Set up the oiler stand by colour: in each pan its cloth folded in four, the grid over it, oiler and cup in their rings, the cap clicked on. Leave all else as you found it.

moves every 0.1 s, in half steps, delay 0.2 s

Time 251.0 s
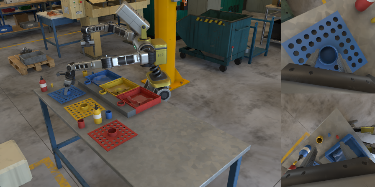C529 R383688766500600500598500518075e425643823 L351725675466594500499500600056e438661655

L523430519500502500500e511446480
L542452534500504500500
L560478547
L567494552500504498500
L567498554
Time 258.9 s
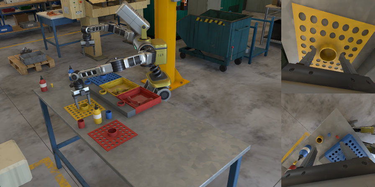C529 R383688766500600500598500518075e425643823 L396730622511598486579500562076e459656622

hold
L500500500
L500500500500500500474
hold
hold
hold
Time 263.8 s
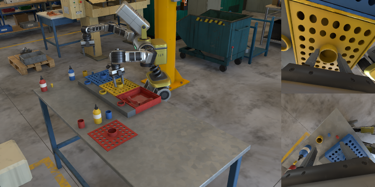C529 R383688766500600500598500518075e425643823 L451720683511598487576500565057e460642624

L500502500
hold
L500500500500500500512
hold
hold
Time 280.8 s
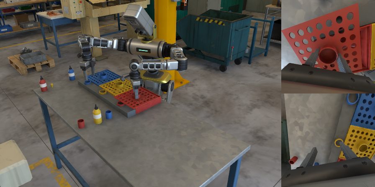C529 R402688654497600501540500592075e386644724 L485708618500600500481500598057e557656624

R410500547502480514500 L503500530
R408500547501480516500 L505500530
R408502547501482516500 L504500528502502500500
R408502547502482514500e494506550 L502500528
R408502545502482514500 L503500530
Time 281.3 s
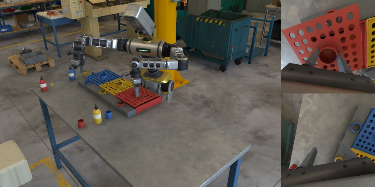C529 R378689666484599500524503597075e382647738 L486708625500600500481500598057e558656624

R408502545502480516500 L505500530
R408502547502480516500 L504500528
R408502547502482516500 L502504528
R408502547502482514500 L502506528
R408502547502480514500 L502510526
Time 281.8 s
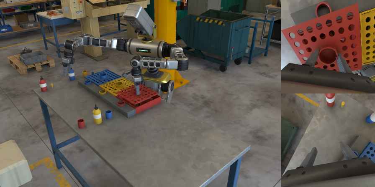C529 R353689678471596498505504600075e381650750 L487709633500600500482500598057e559657624

R408502545502482516500 L502516524
R412502544501482516500 L503520518
R417502541500482514500 L502522512
R429500536502486510500 L501520506
R442500529501492508500 L500516502
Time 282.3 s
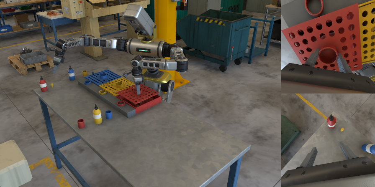C529 R328690691459591493488502599075e382654759 L488713639500600500482500598057e558659624

R457500521501496506500 L500512500
R470500515 L500508500
R485500506 L500504500
hold
hold
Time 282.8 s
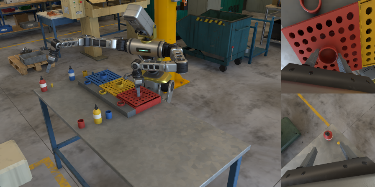C529 R315690697455589492482500598075e382655759 L488717640500600500482500598057e558661624

L500502500
L500506500
L500508502
L502508502
L502510500
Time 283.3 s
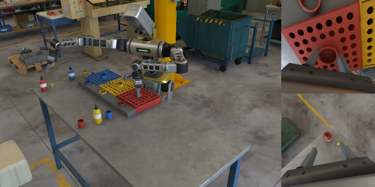C529 R315690697455589492482500598075e382655759 L488718640500600501482499598057e558661624

L500508498
L500506498
L500504500
hold
hold
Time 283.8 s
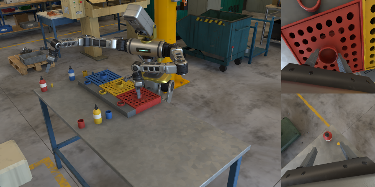C529 R315690697455589492482500598075e382655759 L488721640500600500482500598057e558662624

L500502502500500500510
L500502502500500500506
hold
hold
L500500500500500500512
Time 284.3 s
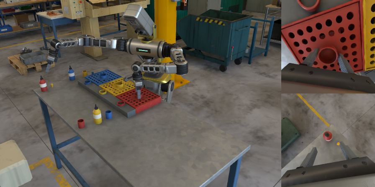C529 R315690697455589492482500598075e382655759 L488721640500600500482500598063e558662624

hold
hold
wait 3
R496506501 L500482500
R494512499 L500462498
R491520497 L502440498
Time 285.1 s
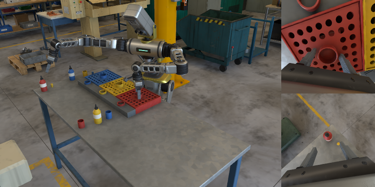C529 R315690697455589492482500598075e382655759 L488721640500600500482500598075e558662624

R489524498e499498494 L505428495
R486526498e499498492 L520424483
R486528498e499500492 L534428470
R486530498 L550442458
R485530496 L561460450
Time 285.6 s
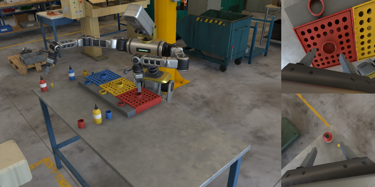C529 R312696697455589492482500598075e381655757 L491703637499600500482500598075e563653625

R485530496 L566476443
R485530496 L570482440e564492518
R486528498 L570484440e558496519
R486528498 L570484440e554502520
R485530496 L570486440
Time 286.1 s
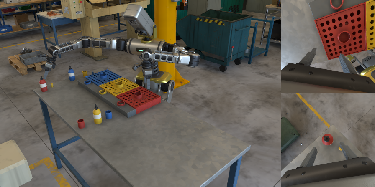C529 R308705696455589492482500598075e381656753 L508693623499600500482500598075e581651629

R485530496 L570484440
R486530498 L570484440
R486528498 L570484440
R486528498 L566486443
R486526498 L563486448500500498500
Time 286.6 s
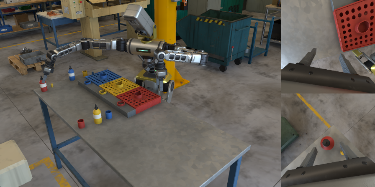C529 R304713695455589492482500598075e380658749 L527689606499600500482500598075e593653635

R489522498 L554488455
R491518497 L545490463
R493514497 L532492473
R494510499 L523496480
L513498490
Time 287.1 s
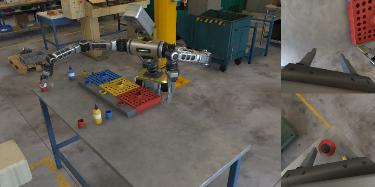C529 R300719694455589492482500598075e380660744 L542686594500600500482500598075e596653637

R500502500
hold
hold
R500500500500500500479
hold
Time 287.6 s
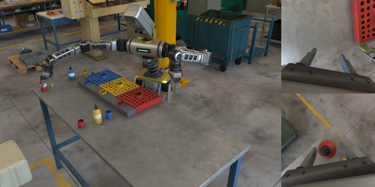C529 R300720694455589492482500598075e380661744 L545685592500600500482500598075e596653637

hold
hold
R500500500500500500489
hold
hold
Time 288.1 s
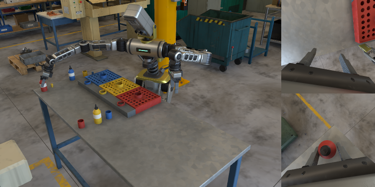C529 R300720694455589492482500598047e380661744 L545685592500600500482500598075e596653637

hold
R500500500500500500494
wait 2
R500480502
R500458502
R502434502
R504418501
R512408500500498500500
